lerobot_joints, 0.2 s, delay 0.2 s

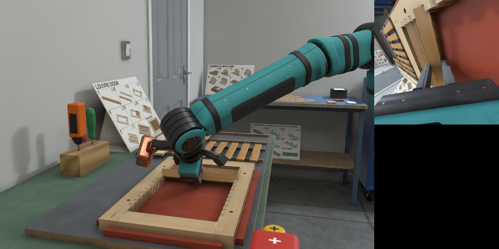R joints -20 15 100 -37 91 38, 707 86 52, -13 -69 -71, 13 70 -70, 25. Camera 662 1038 387, 8 -98 -20, -100 -8 0
{"j1.pos": -19.6, "j2.pos": 14.8, "j3.pos": 100.0, "j4.pos": -37.4, "j5.pos": 91.0, "j6.pos": 38.3, "grip.pos": 23}

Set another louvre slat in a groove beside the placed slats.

{"j1.pos": -19.8, "j2.pos": 15.0, "j3.pos": 100.0, "j4.pos": -37.2, "j5.pos": 91.0, "j6.pos": 38.6, "grip.pos": 0}
